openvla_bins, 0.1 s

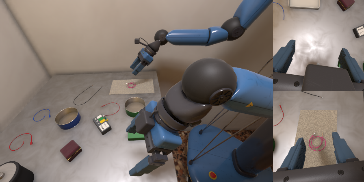R -15 -123 729, -64 67 38, -21 -63 75, 56. L -5 140 313, -52 69 50, -13 -64 76, 94. Camera 483, -6 -75 -65

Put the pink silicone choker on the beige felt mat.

134 119 123 128 128 128 190 128 128 128 128 128 128 255
